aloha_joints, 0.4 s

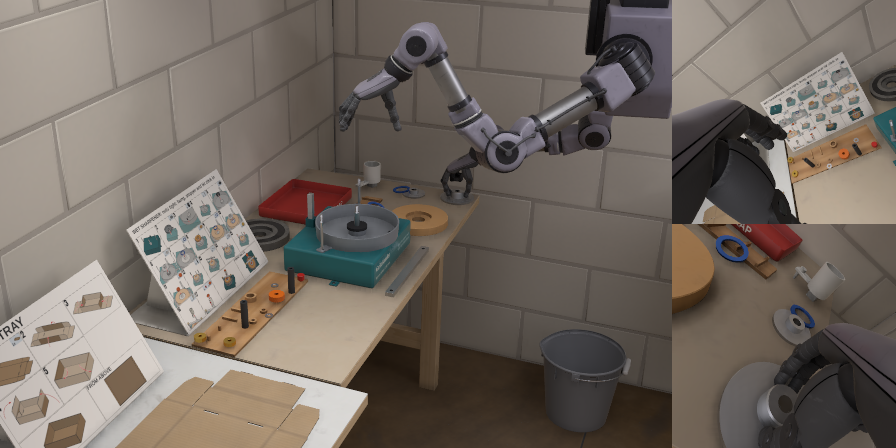R joints -2 15 82 7 -44 13, 461 -398 23, 0 0 -100, 98 -19 0, 41, tips 15 18 125, 23 73 125, 5 73 125, -11 40 67, -27 38 59. L joints 54 27 96 28 -112 3, 593 425 527, 0 0 -100, -100 0 0, 96, tips 15 12 123, 26 -105 124, 5 -106 125, -16 -106 122, -40 -102 103. Torso joints 663. Base. Camera 237 2336 1202, 20 -88 -43, -98 -22 -1
[0.936, 0.472, 1.684, 0.490, -1.961, 0.055, 1.00, 0.015, 0.012, 0.123, 0.026, -0.105, 0.124, 0.005, -0.106, 0.125, -0.016, -0.106, 0.122, -0.040, -0.102, 0.103, -0.037, 0.260, 1.428, 0.130, -0.763, 0.219, 0.43, 0.015, 0.018, 0.125, 0.023, 0.073, 0.125, 0.005, 0.073, 0.125, -0.011, 0.040, 0.067, -0.027, 0.038, 0.059, 0.663, 0.000, 0.000, 0.000]

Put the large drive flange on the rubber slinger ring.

[0.936, 0.472, 1.683, 0.490, -1.961, 0.055, 1.00, 0.015, 0.012, 0.123, 0.026, -0.105, 0.124, 0.005, -0.106, 0.125, -0.016, -0.106, 0.122, -0.040, -0.102, 0.103, -0.036, 0.260, 1.428, 0.130, -0.763, 0.219, 0.21, 0.015, 0.025, 0.124, 0.023, 0.068, 0.125, 0.005, 0.069, 0.125, -0.011, 0.040, 0.066, -0.027, 0.037, 0.059, 0.663, 0.000, 0.000, 0.000]
